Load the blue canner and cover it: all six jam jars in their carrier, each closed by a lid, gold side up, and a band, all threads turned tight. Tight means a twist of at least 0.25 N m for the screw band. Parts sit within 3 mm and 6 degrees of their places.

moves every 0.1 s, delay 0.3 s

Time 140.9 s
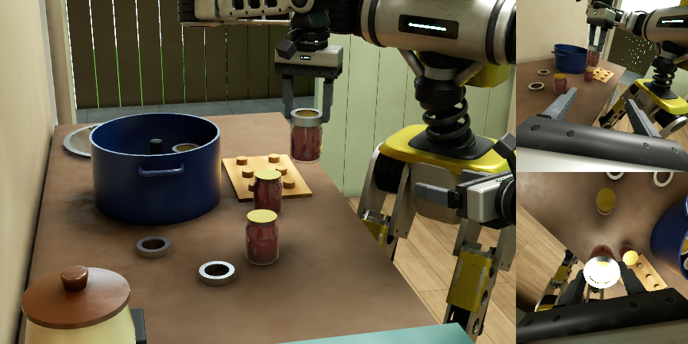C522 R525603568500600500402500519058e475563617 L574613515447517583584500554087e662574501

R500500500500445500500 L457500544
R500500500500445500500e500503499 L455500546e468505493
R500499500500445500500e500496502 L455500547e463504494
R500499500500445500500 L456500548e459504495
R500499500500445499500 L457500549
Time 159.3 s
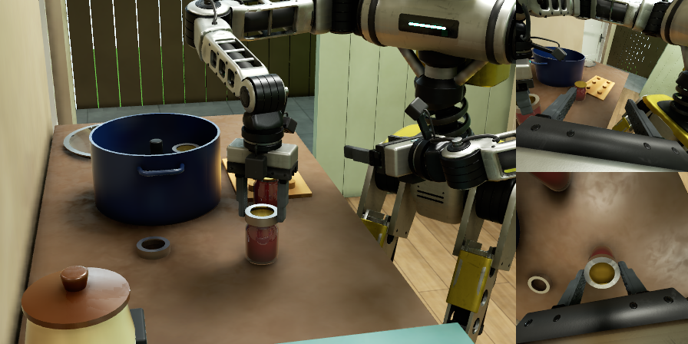C522 R506640540500600500593500464058e479570605 L552612554447517583584500554088e647577497

R500504500500557500500
R500504500500557500500
R500504500500557500500
R499504500500557500500
R499504500500557500500e500501500
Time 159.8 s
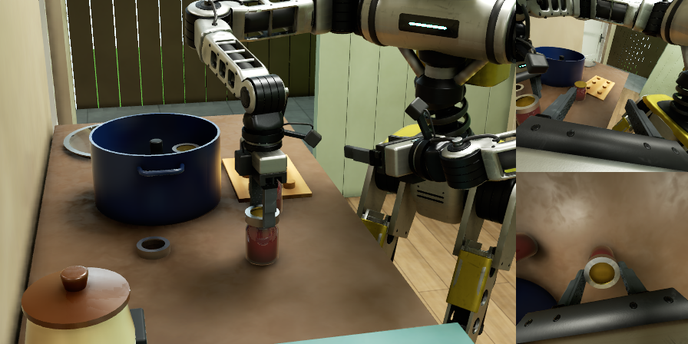C522 R506640539500600500523500403058e479571605 L552612554447517583584500554088e647577497

R499504500500557500500
R499504500500557500500
R499504500500558500500
R499503500500558500500
R499503500500557500500
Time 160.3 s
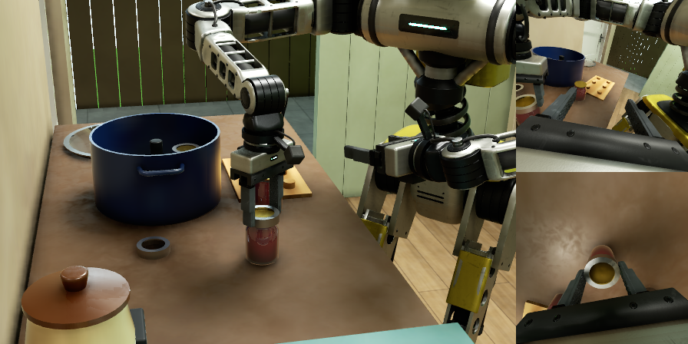C522 R506640539500600500428500431058e479571605 L552612554447517583584500554088e647578497

R499503501500557500500e500501500
R499503501500557500500
R500503501500557500500
R500503501500557500500
R500503501500557500500
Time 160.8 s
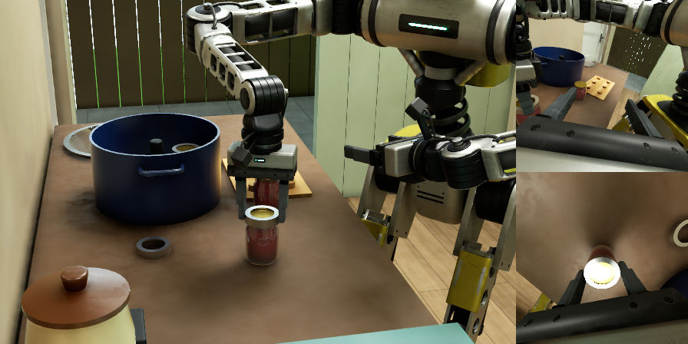C522 R506641539500600500404500527058e479572605 L552612554447517583584500554088e647578497

R500503500500557500500
R500503500500557500500e500500500
R500503500500556500500
R500503500500546500500
R500503500500533500500
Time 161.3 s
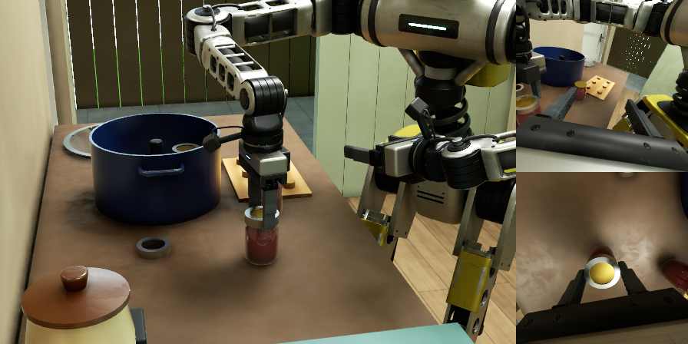C522 R506641539500600500474500597058e479574605 L552612554447517583584500554088e647577497

R500503500500518500500
R500503500500507500500
hold
hold
R500496500
